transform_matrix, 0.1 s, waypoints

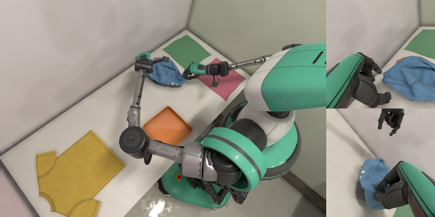R 444 -181 89, 36 16 -92, 79 47 39, 0, tips 15 35 124, 17 50 125, 6 45 63, -10 43 56, -22 42 51. L 591 -20 190, 0 -32 -95, -85 49 -17, 30, tips 15 -15 124, 15 -77 125, 6 -43 74, -10 -40 66, -21 -39 59. Base. Camera 126 471 992, 26 -39 -88, -71 -69 10
right matrix: -0.493 0.790 0.364 0.444 0.869 0.468 0.159 -0.181 -0.045 0.395 -0.918 0.089; gripper: 0.000; thumb: 0.015 0.035 0.124; index: 0.017 0.050 0.125; middle: 0.006 0.045 0.063; ring: -0.010 0.043 0.056; little: -0.022 0.042 0.051
left matrix: -0.521 -0.854 0.000 0.591 -0.809 0.494 -0.320 -0.020 0.273 -0.167 -0.947 0.190; gripper: 0.030; thumb: 0.015 -0.015 0.124; index: 0.015 -0.077 0.125; middle: 0.006 -0.043 0.074; ring: -0.010 -0.040 0.066; little: -0.021 -0.039 0.059
base: 0.000 0.000 0.000

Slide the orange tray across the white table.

right matrix: -0.492 0.790 0.364 0.431 0.869 0.468 0.159 -0.182 -0.045 0.395 -0.918 0.066; thumb: 0.018 0.067 0.110; index: 0.024 0.018 0.107; ring: -0.010 0.044 0.055
left matrix: -0.521 -0.854 0.000 0.592 -0.809 0.493 -0.320 -0.021 0.273 -0.167 -0.947 0.189; index: 0.015 -0.078 0.125; middle: 0.006 -0.044 0.073
